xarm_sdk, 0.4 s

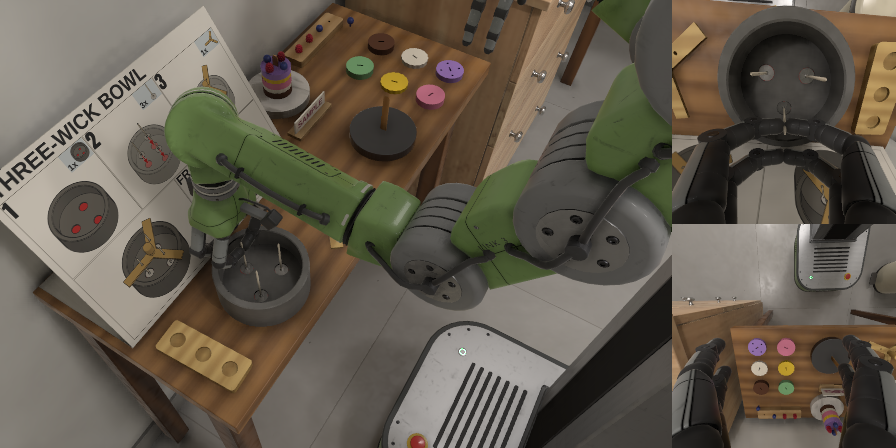R 328 -321 217, 0 0 -100, 0 100 0, 126, tips 18 -74 147, 18 74 147, -18 74 147, -18 -74 147. L 504 194 68, 0 0 -100, -3 100 0, 0, tips 18 8 131, 18 -7 130, -18 -6 130, -18 6 130. Base. Camera 146 521 793, 28 -50 -82, -86 -51 1
right.set_servo_cartesian([327.7, -321.5, 216.9, 179.9, -0.1, 180.0])
right.set_gripper_position(850)
right.move_thumb(18.4, -73.8, 146.7)
right.move_index(18.4, 73.6, 146.7)
right.move_middle(-18.4, 73.6, 146.7)
right.move_ring(-18.4, -73.6, 146.7)
left.set_servo_cartesian([504.2, 193.6, 67.5, 180.0, 0.1, -178.4])
left.set_gripper_position(0)
left.move_thumb(18.4, 7.5, 130.5)
left.move_index(18.4, -7.2, 130.1)
left.move_middle(-18.4, -6.2, 130.0)
left.move_ring(-18.4, 6.0, 129.9)
base.move(0.0, 0.0, 0.0)

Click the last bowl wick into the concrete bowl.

right.set_servo_cartesian([327.7, -321.3, 217.0, 179.9, -0.1, 180.0])
left.set_servo_cartesian([504.2, 193.0, 61.2, 180.0, 0.1, -178.3])
left.move_thumb(18.4, -6.9, 120.5)
left.move_index(18.4, 14.6, 114.3)
left.move_middle(-18.4, 14.0, 114.9)
left.move_ring(-18.4, -14.2, 114.8)
base.move(-0.1, 0.0, 0.0)
